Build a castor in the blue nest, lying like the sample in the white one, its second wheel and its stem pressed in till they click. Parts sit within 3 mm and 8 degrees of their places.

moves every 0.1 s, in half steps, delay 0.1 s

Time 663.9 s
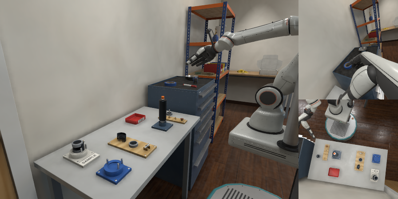C515 R567517562423558526528494596136t521485675i530648677m506649678r482650673l460647646e684477441

hold
B499504500
B497516500
B494531500
B492544500
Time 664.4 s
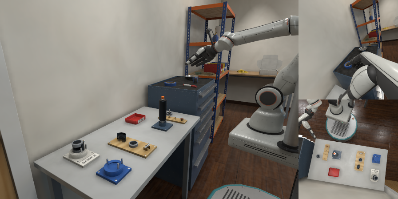C515 R565517559422558526528495596136t521485675i530649677m506649678r482650673l460647646e683477438

B490552500
B490554500
B490552500
B492544500
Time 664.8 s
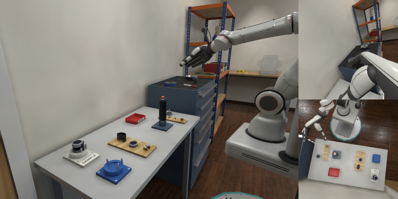C515 R553517538423558526528494596136t521485675i530648677m506649678r482650673l460647646e671477419

B494533500
B496519500
hold
hold
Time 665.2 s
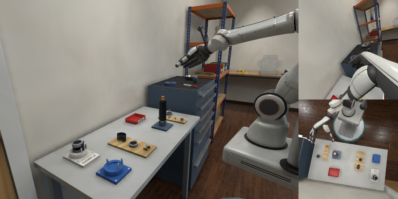C515 R546517527423558527529494596136t521484675i530648677m506649678r482650673l460647646e663477406

hold
hold
hold
hold
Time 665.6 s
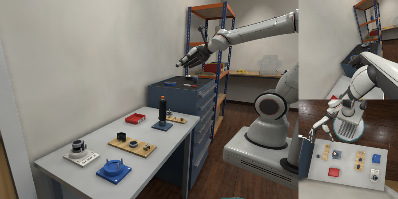C515 R547517528423558526528494596136t521484675i530649677m506649678r482650673l460647646e664477407

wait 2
Ri499500500m500493500r500499500
Ri496500500m500459494r500474501l501492504
Ri494500500m501425465r501432485l504456509
Ri493500499m503430440r503414443l509417484
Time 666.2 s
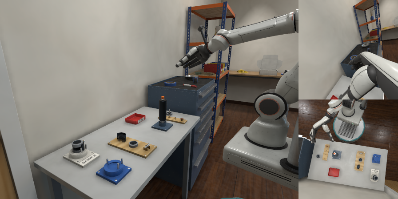C515 R547517528423558526528494596127t521485675i527648677m505618674r482630674l461640649e663477406

Rm504462440r503444429l509422443
Rr502480449l505463437
Rr501498482l501496460
Rm500499496l500501489
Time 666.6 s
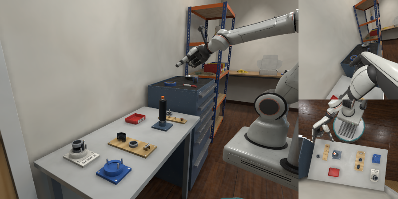C515 R547517527423558526528494596097t521484675i521643678m509562608r485556601l469554593e664477406

R501502502t500502500i500499500r500501493l501500495
R502510506499500498500t500507501i500494500m500500499
R505524513499502496500t500512501i500491500
R508546525497504493500t500515501i500492499l500500499
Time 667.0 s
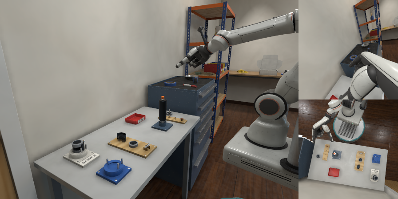C515 R547519528423559526529494596088t522490676i521637679m509562605r486557594l470555585e663477407

R511566534495506487500t500513500i500491499
R512580542494508485500t500512500i500489500
R514586546493508483500t500512500i500488500
R516586545493508483500t500512500i500488500
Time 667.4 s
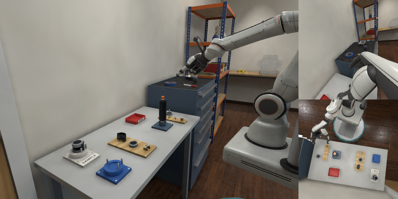C515 R549535536431567527532495595064t522507677i522624678m509562606r486557594l470555585e656473412

R516586545493508483500t500511500i500489500
R516588547493510483500t500510500i500488500
R515588548493510483500t500510500i500488500
R514588546492510484500t500509500i500488500
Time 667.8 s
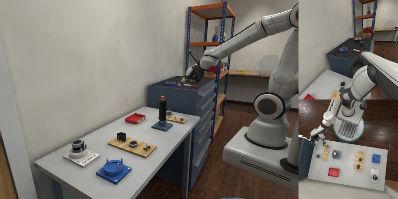C515 R553555546441576526537497593042t522521677i522608678m509562606r486557594l470555585e644468423

R514588546492510484500t500509500i500495500
R515588548492510484500t500499500
R515586548492510484500t500511498i501486497m500500498r500501498l501500499
R509582544492508486500t500501500i500498500m500500501r500501500l501500500
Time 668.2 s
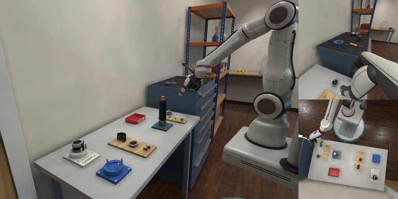C515 R557575557452585523542499591031t522528677i522601678m509562605r486557594l470555585e632467438

R500572539493508488500t499504500i499501500m500500501r500500501
R493560533496508489500t500509499i500493499m500500499r500500499l500500499
R486546525496506491500t502529493i503472492m500500496r500500496l500500497
R485528517498504494500t500499500i499501500m500500501r500500501l500500501
